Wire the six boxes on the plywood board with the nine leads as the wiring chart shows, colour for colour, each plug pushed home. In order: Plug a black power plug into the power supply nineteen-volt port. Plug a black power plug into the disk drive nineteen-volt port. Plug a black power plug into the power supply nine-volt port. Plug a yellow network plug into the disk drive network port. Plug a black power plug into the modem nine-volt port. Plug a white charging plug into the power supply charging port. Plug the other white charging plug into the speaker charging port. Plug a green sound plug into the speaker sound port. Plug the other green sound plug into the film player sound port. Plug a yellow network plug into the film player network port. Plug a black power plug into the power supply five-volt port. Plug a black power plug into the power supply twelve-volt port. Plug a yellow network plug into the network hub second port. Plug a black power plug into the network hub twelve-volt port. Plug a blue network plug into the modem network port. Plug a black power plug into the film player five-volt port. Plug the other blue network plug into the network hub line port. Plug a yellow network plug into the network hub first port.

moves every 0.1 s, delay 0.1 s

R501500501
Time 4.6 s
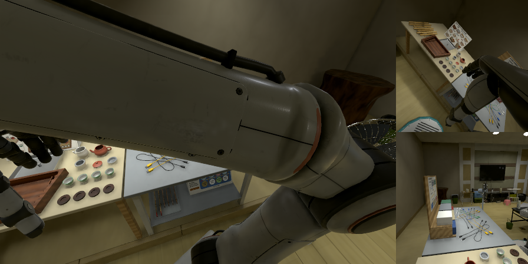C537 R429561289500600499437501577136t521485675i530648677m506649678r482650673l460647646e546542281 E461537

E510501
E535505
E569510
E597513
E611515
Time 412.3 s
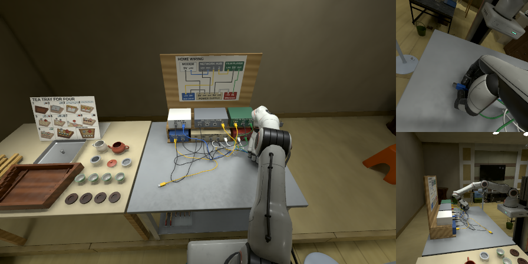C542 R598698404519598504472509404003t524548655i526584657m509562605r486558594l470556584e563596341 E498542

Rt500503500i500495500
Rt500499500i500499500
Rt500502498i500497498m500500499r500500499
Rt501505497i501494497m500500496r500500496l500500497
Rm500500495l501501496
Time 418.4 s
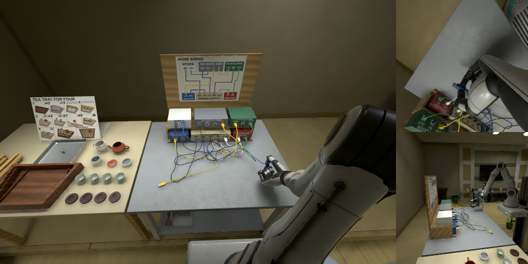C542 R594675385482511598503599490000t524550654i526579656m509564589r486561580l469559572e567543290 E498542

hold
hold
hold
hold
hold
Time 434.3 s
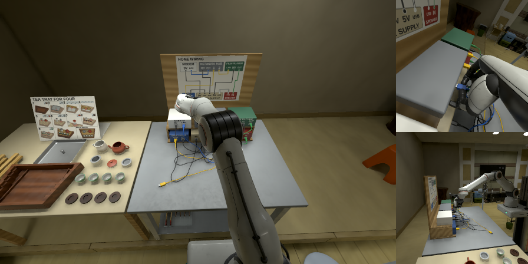C542 R515666444499596530600501502001t522551654i525584657m509564589r485561579l469560572e516570328 E498542

R502501487501500502500t501498500i501502500
R503502483501500503500t500497500i500502499
R502501485501500503500
R502500491t500499500
Rt501499500m500498506r500498505l501497503
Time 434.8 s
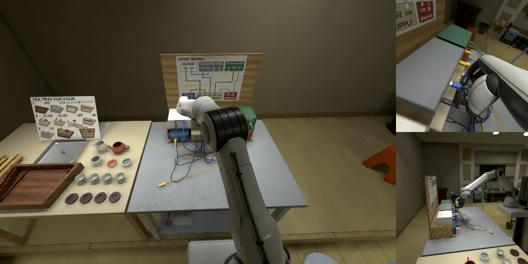C542 R515666438495595531600505502006t522548654i525587657m509564589r485561579l469560572e518564324 E498542

Rm500497510l500498504
Rt502503501i500497500m500499515r500497514l501497512
Rt502504501i500495500r500498511
Rt501504501
Rt500503500i500495500
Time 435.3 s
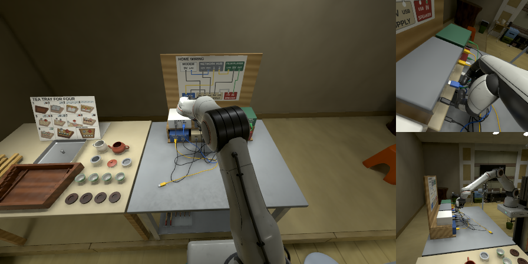C542 R516667438495595531600505502002t524550654i525585657m509562603r486557592l469556583e518564323 E498542

Rt500503500i501495500
Rt500503500i501495500
Rt500503500i500501500
R501499500t500504500
R500499501t500504499
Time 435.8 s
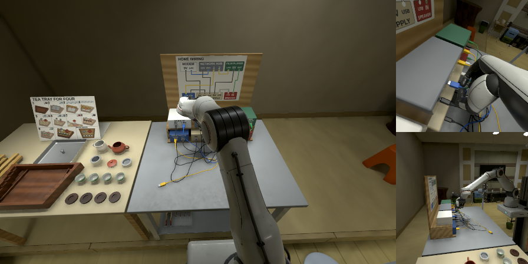C542 R516667438495595531600505502000t524554655i526580657m509562605r486557594l470556585e518564323 E498542

R501499502t501505499
R501499503
R501499504t501504500
R501499505t502504500
R501499505
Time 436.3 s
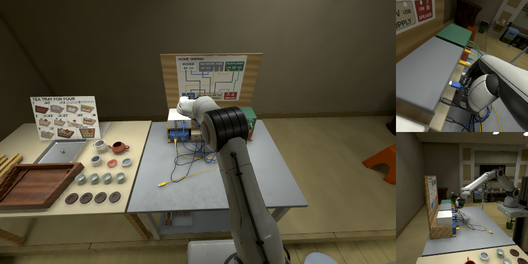C542 R515667439495595531600505502000t522558655i526583657m509562605r486557594l470556585e518565324 E498542

R501498507t503504500
R501498508t503505500
R501498510t503501499i500498499
Rt504503497i501494497m500499498r500500498l501500498
Rt504504497i501492497m500500497r500500497l501500497
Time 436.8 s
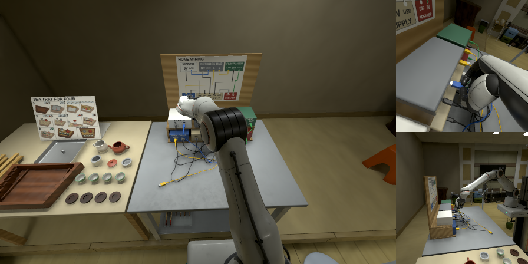C542 R515667440495595530600505501000t521560655i525584657m509562605r486557594l470556585e517566326 E498542

R501497506t504501498i501495498m500500497
R501497502t503495500i500499499m499500501r500500501l500500501
R501497501t503490501i500501500m499500503
R500496501500499501500t503490501i500502500r500500502
Rt504491502i500502501
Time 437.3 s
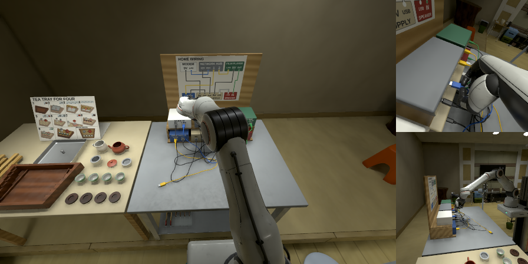C542 R516667439495595531600505501000t521554654i526583656m509562604r486557593l470556584e518565324 E498542

Rt505493501m500500501
Rt503498500
Rt500501500
hold
Rt499502500
R502500497
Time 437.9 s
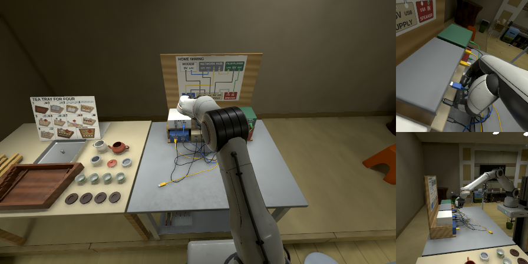C542 R515666439494595531600506502004t525548655i526585657m509562606r486557593l470556584e518565324 E498542

R503500494
R503500494t499505500i500494500
R502499496t500505500
Ri500494500
Rt500503500i501494499
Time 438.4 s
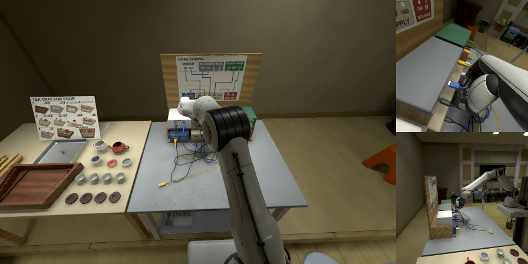C542 R516667438494595531600506502000t524553655i526580657m509562605r486557594l470556584e518564323 E498542

Rt500503500i500497499
Rt500504500i500499499
Rt500505499
Rt500505499
Rt500505499
R499499499t501502498i501496498m500500499
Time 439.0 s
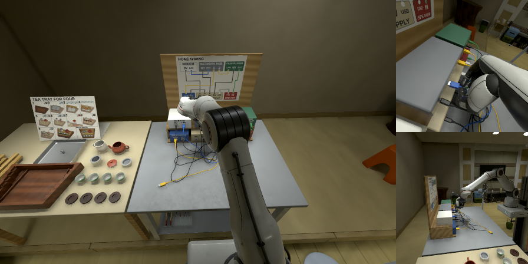C542 R516667438494595531600505502000t524556655i526580658m509562606r486557594l470556584e518564323 E498542

Rt501505497i501493497m500500496r500501496l500500497
R500499500t502507496i502490495m500499495r500500496l501500496
R500499502m500500495r500500496l501501496
R500499503m500500495r500500496l501501496
R500498504m500500496r500501496
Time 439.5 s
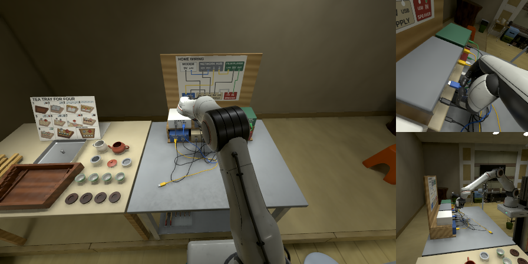C542 R516667438494595531600506501000t524557655i526578657m509562600r486557589l470556580e518564324 E498542

R500498506m500500496r500501496l501501497
R500498507m500500496r500501496l500501497
R500498507m500500496r500501496l500501497
R500497508m500500496r500501496l500501497
R500497510m500501496l500501497
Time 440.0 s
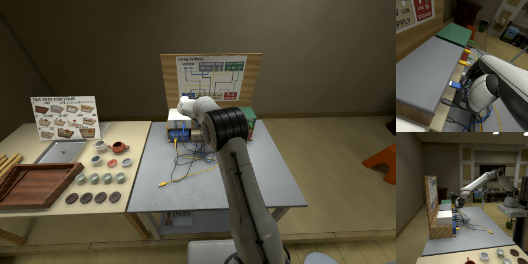C542 R516667439494595531600506501000t522557654i526578657m509562593r486558583l470558575e518565325 E498542

R499497510r499502498
R499497511m500502498r499502498
R499497508t503505497i501493497m500501500r499501500l500500501
R499497504t503500499i501498499m500501504r500498505l501498505
R499497502t502494500i499504499m500498511r500497512l501497510
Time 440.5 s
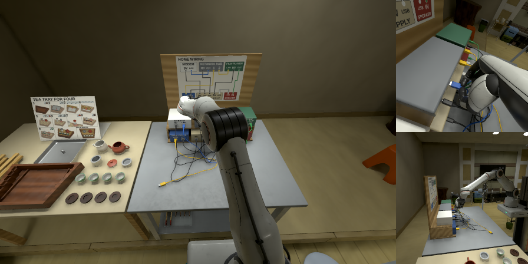C542 R516667440494595531600506501000t522557654i526579657m509564590r485560581l469559573e518566326 E498542

R500497501t502492501i499506500m500498513l501498506
R500497501t502492501
Rt503493502i499503501m500499505r500500503l500500502
Rt503496501m500500503
Rt501500500i500499500r500500502
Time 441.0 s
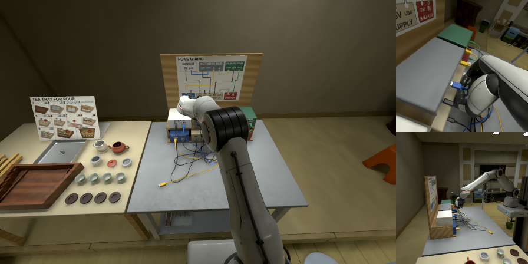C542 R515667440494595531600506502004t525547655i525585657m509561604r486557593l469556582e518565324 E498542

Rt500502500l501500502
hold
Rl501499501
R502499498l500499501
hold
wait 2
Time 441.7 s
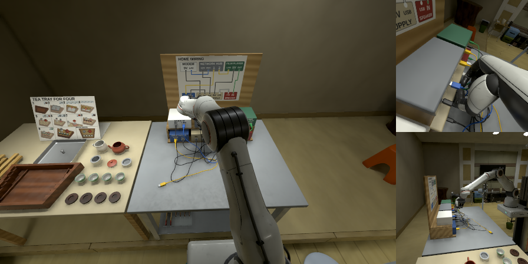C542 R516667439494595531600506502003t525549655i525585657m509561605r486557594l470555585e518565324 E498542

R502499497
R503499494t499503500i500497500
Rt500505500i501495500
Ri501494500
R501500499t500504500i501494500
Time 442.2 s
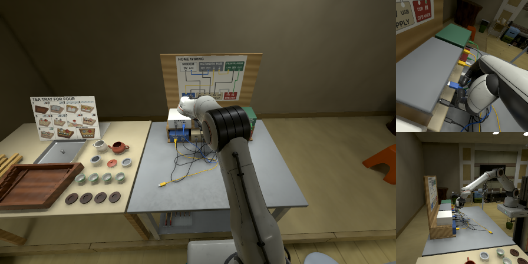C542 R516666438494595531600506502000t525552655i526581657m509561605r486557594l469555585e518564323 E498542

Rt500504500i501494500
Rt500504499i500499499
Rt500505499
Rt500503498i500495498m499500499r500500499l501500499
Rt501505497i501492497m500500496r500500496l501501497
R500499499t501507495i502490495m500499495l501501496
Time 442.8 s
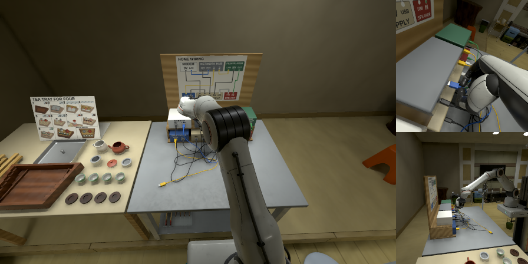C542 R516667438494595531600505502000t524555655i526578657m509562605r486557594l470555584e518564323 E498542

R498499500t501508496m500500495r500500496l501501496
Rm500500495r500500496l501501496
R500499501i501492496m500500495r500500496
R500499503m500500496r500501496l500501497
R500498504m500500496r500501496l500501497
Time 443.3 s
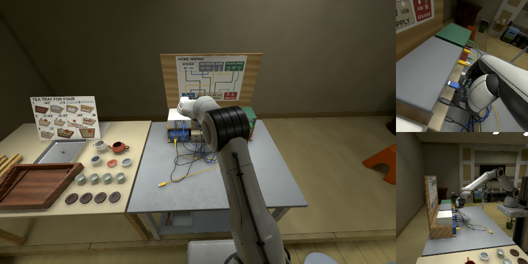C542 R516667438494595531600506502000t524555654i526576657m509561597r486557587l470557578e518564324 E498542

R500498505m500500496r500501496l500501497
R500498506m500500496r500501496l500501497
R500498507m500501497r500501497l500501497
R500498508m500502498r500502497
R500498509m500502498r499502498
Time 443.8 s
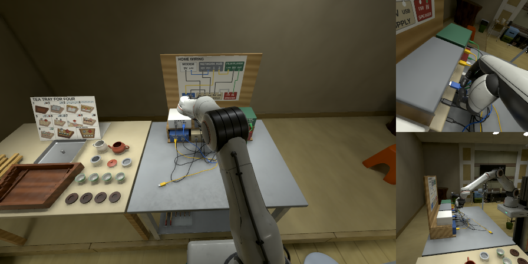C542 R516667439494595531600506501000t522555654i526577657m509562591r486558582l469559574e518565325 E498542

R500498511
Rr499502499
hold
R499497506t504504498i501496498m500500503r500500502l501499502
R499497502t503498499i500502499m500499506r500499505l501499505
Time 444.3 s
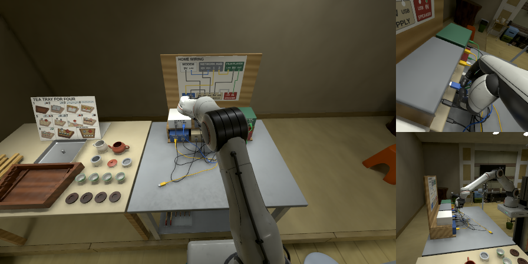C542 R516667440494595531600506501000t522556654i526577656m509564589r485561580l469559572e518565325 E498542

R499498500t503494500i499507500m500496511r500497512l502496508
R500498500t502493500i499507500m499499512l501498509
Rt502493502i499506501
Rt503495502m499502505r500500503l500500503
Rt501499501i500499500m500500503l500500502
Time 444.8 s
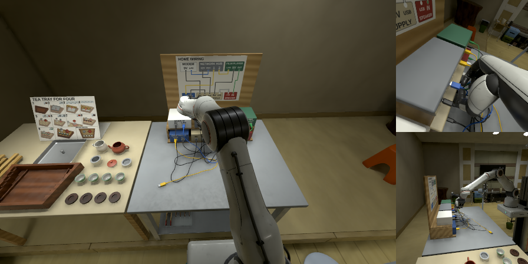C542 R516666439494595531600506502003t524549654i525585657m509561603r486558592l470556583e518565324 E498542

Rt500501500m500500502
hold
R502499496
R503500495t499503500i500497500
R503499496t500505500i501495500
Rt500504500i501495500
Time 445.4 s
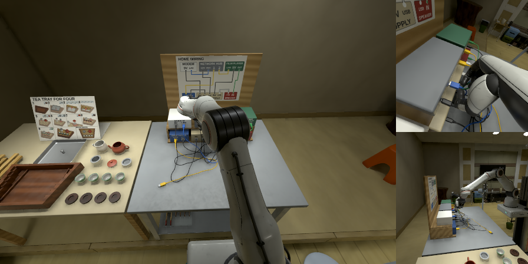C542 R516667438494595531600506502002t524550655i525584657m509561605r486558593l470556585e518564323 E498542

Rt500504500i501494500
Rt499504500i500495500
Ri500494500
Rt500505499i500499499
Rt500502498i500498498
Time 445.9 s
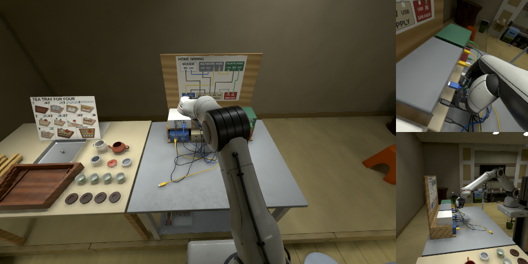C542 R516666438494595531600505502000t524554656i526578658m509562605r486558593l470556585e518564323 E498542

R500500499t501505497i501495497m500500499r500500499l501500499
Rt501507496i501491496m500499495r500500496l501500496
R499499499t501509496i502490496
R499499500t501508496m500500495r500500496l501501496
R499499501m500500495r500500496l501501496
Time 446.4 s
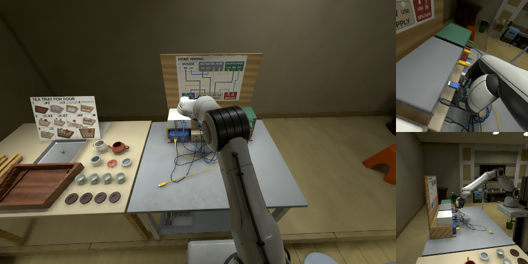C542 R516667438494595531600506502000t524555655i526576657m509561601r486558590l470556581e518564323 E498542

R500499502r500501496
R500498504m500500496r500501496l500501497
R501498505m500500496r500501496l500501497
R501498506m500500496r500501496l500501497
R500498506m500500496r500501496l500501497
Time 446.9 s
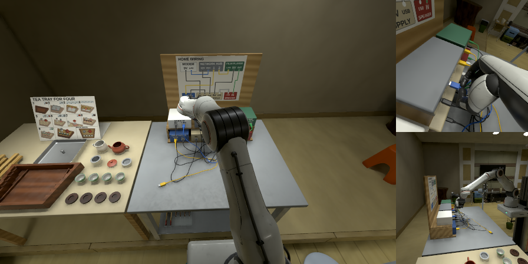C542 R516667439494595531600506501000t523555654i527576657m509561594r486558584l470558576e518565324 E498542

R499498507m500501497l500501497
R499498508r499502498
R500498509m500502498l500501499
R500498510r499502499
R500498509
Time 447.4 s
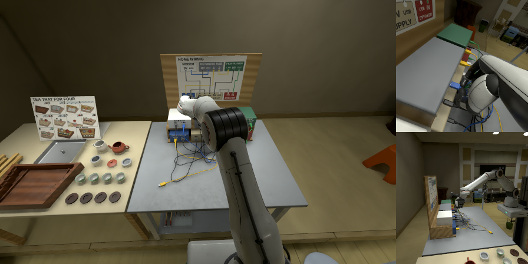C542 R516667440494595530600506501000t523555654i526576657m509563589r486561580l469560572e518566326 E498542

hold
Ri501492496
R500498504t503504498i501496497m500500503r500499502l501499502
R500498499t502498500i500503499m500500506r500499505l502497507
R500498497t502494501i499507500m500497511r501495510l502495509
R501498497t502494501i499507500m500499512r500497511l501498509
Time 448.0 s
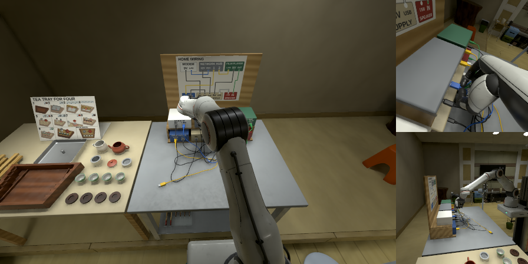C542 R516667440494595531600506502000t523554654i526579656m509563594r486560584l470557577e518565324 E498542

Rt501495500i499506500l500499505
Ri500502500m500501505r500500503
Rt500499500r500500502l500500502
Ri500499500
R501497498t500501500
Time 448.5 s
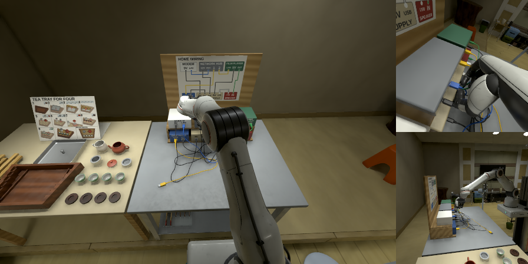C542 R516666439494595531600506502004t525548655i525585657m509562605r486557594l470556585e518565324 E498542

R501492496
R501486491
R501486480
R502490471500499500500t500497500i500503500
R502494475500494502500t500495500i499505500
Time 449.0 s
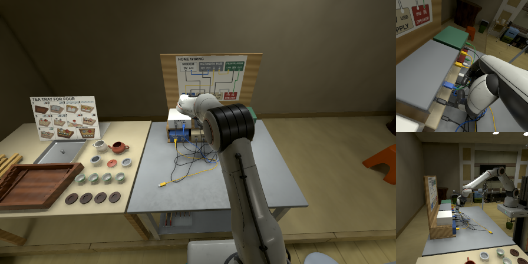C542 R516662433494595531600506502003t525549654i525585657m509562605r486557594l470556585e519560320 E498542

R503497483499489504500t500495500
R504499490498485505500
R504499492498483506500
R503498493499482506500
R503498493499482505500
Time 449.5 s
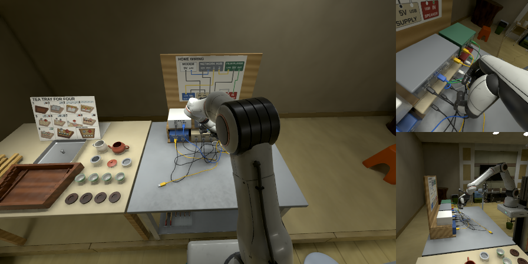C542 R516661426479594526596513526011t524543654i525590657m509562605r486557594l470556585e525550309 E498542

R503498491498482505500
R503498490498482505500
R503498489498482504500
R503499487498482504500
R502499486498482503500
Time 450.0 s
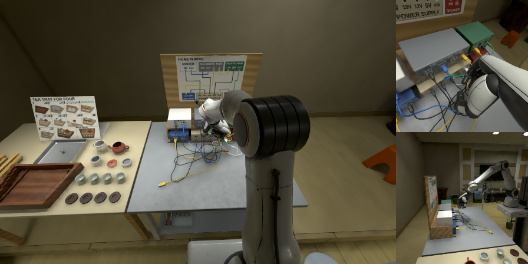C542 R516661420464593512578523559011t524543654i525590657m509562605r486557594l470556585e533544301 E498542

R500499485498482502500
R497499482498482502500
R495500481499482502500
R492501479499481501500
R489502478500481500500
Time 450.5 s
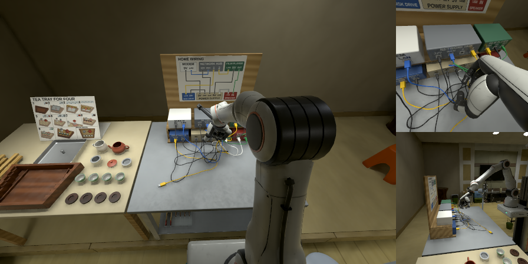C542 R514661411460592498556526579011t524543654i525590657m509562605r486557594l470556585e535541296 E498542

R485503477501482500500
R482504477501482500500
R479505477501482500500
R476506476502482500500
R472507476503482500500
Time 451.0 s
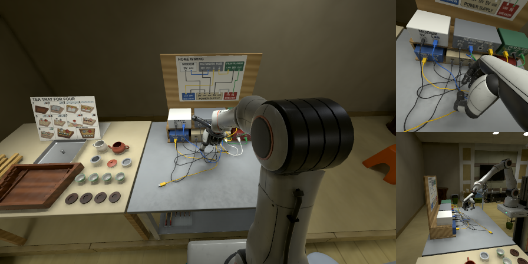C542 R504664397466593486522523595011t524543654i525590657m509562605r486557594l470556585e535539290 E498542

R469508476503482500500
R466509475504482501500
R464509474504482501500
R463510473505482501500
R462511473505483502500
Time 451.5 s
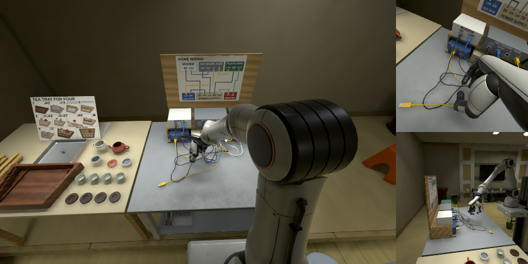C542 R488669385472594483493516598011t524543654i525590657m509562605r486557594l470556585e533538288 E498542

R463511473504484502500
R465510474504485503500
R467512475504486503500
R472515479504489503500
R477516483503490503500
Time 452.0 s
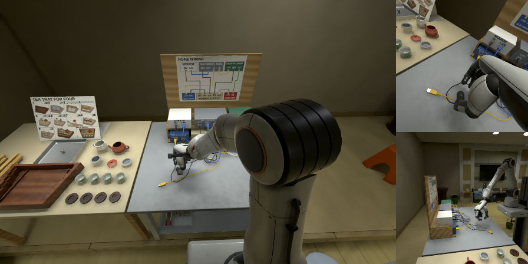C542 R470676372475595484465506593011t525543654i525590657m509562605r486557594l470556585e529538287 E498542

R481519486502490503500
R487523491503491503500
R493521495503494503500
R497511497501497502500
R499502499
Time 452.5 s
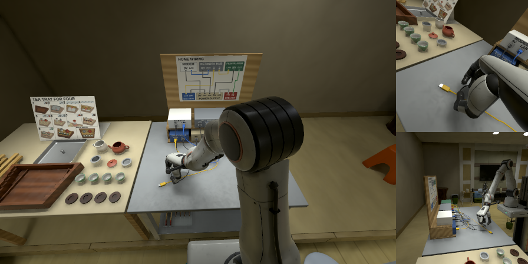C542 R463687366474595485451500587011t525543654i525590657m509562605r486557594l470556585e524542296 E498542

hold
R500499500500500501500
hold
R501499499
R498501497500501500500
R491506494500503500500
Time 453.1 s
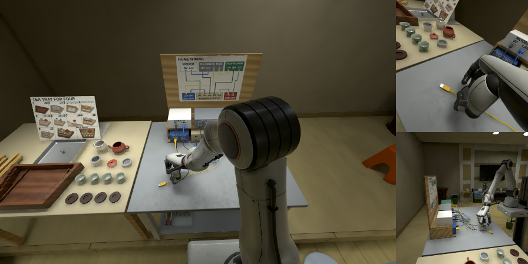C542 R462687367473595485451500587011t525543654i525590657m509562605r486557594l470556585e524543296 E498542

R485511491500505500500
R483514489500506500500
R487515490500506500500
R492516493501505500500
R496515496
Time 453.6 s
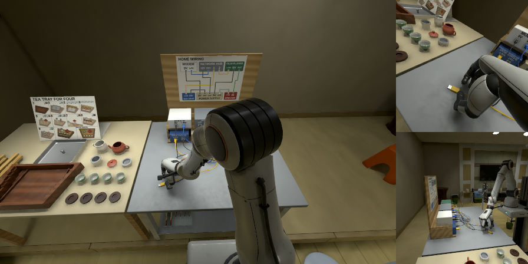C542 R455693363472595487459501591011t525543654i525590657m509562605r486557594l470556585e518545298 E498542

R498511498
R500507499
hold
R501500500
Rt500505500i500498500
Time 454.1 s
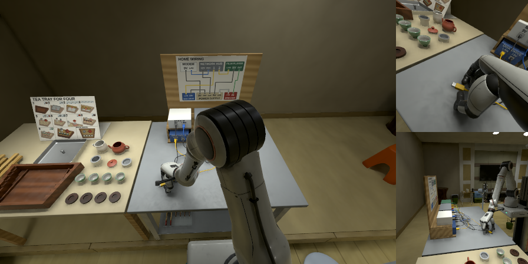C542 R454699362472595488461500592011t525543654i525590656m509562605r486557594l470556585e515547301 E498542

Rt500507500i501495500
hold
Ri501495500
Ri500495500
Rt500498500i500499500r500501499l500500499
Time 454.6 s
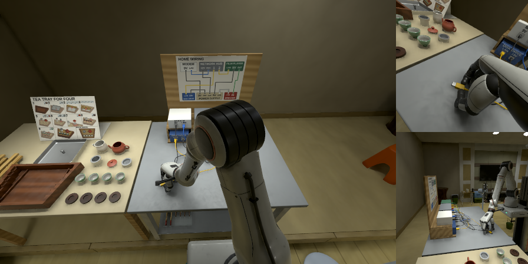C542 R454699362472595488461500592002t525550654i526585656m509562605r486557594l470556585e515548301 E498542

Rt500500498i500498498m500500497r500501497l501500497
R501499499t501503497i501497497m500499495r500500496l501501496
R501493499t501505497i501495497r500500496l501501496
R501486499t500502499i500498499m500500495r500500496l501501496
R501479500t500501501i500499501m500500495r500500496l501501497
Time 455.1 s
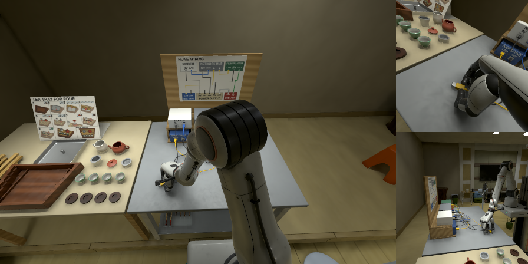C542 R454697362472595488461500592001t525550653i526583655m509561600r486557589l470557581e515547301 E498542

R501473500r500501496l500501497
R504467501t500503500i500498500m500500496r500501496l500500497
R510465503499501500500i500496498m500500496r500501496l500501497
R522470509499503500500t500504499m500501496r500501496l500501497
R533480513498506499500t500504498i501495497m500501497l500501497
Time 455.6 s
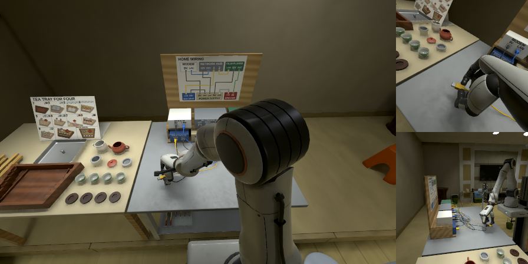C542 R457681363471595489462500592001t525550654i525583656m509562593r486558583l470558575e523540290 E498542

R538486515496508499500t500505498m500501498r499501497l500501498
R538490515496510499500i501494498m500502498r499502498l500501498
R536493514496511499500t501506498
R536494514496512499500r500502499
R536494515496512498500t501507498i501493497
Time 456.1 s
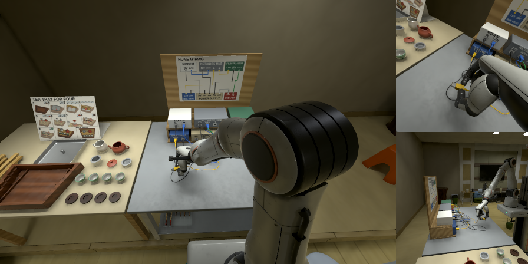C542 R476675371470595487478507597002t524550654i526582656m509564589r486560580l469560572e531537284 E498542

R536496514496512498500
R537495514496513499500
R539494515495514499500
R540494516495516499500
R543495516495518500500
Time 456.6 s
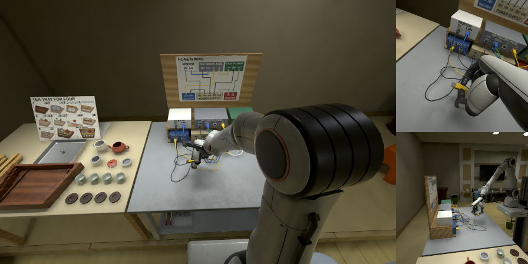C542 R497671380467593487506516598002t525550654i526582656m509564589r486561579l469560572e535536282 E498542

R542495515496518500500
R541495515496518500500
R537495516497518500500
R533496517497519499500
R529496519498519499500
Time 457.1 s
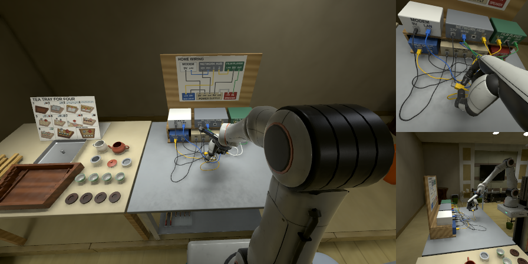C542 R515669389462592492535523591002t525550654i526582656m509564589r486561579l469560572e538536283 E498542

R524496520499519499500
R519497519500519499500
R515498519501519498500
R511498519501519498500
R507499517501519497500
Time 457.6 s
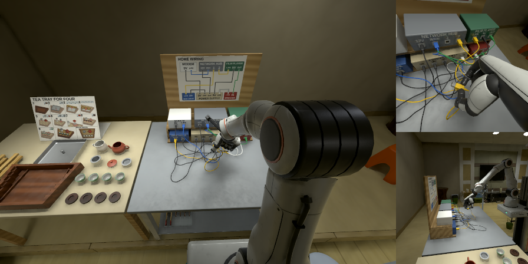C542 R526667401461592505565524572002t525550654i526582656m509564589r486561579l469560572e538538288 E498542

R505499515502519497500
R503499514502519496500
R501499512503519495500
R500499510503519494500
R499499509502519494500
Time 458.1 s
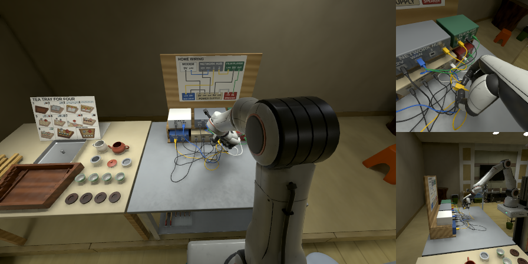C542 R529666409471594520588517545002t525550654i526582656m509564589r486561579l469560572e535540294 E498542

R498500508502518494500
R497501507502518494500
R497501505501518493500
R498501506500517493500
R497501510500516494500
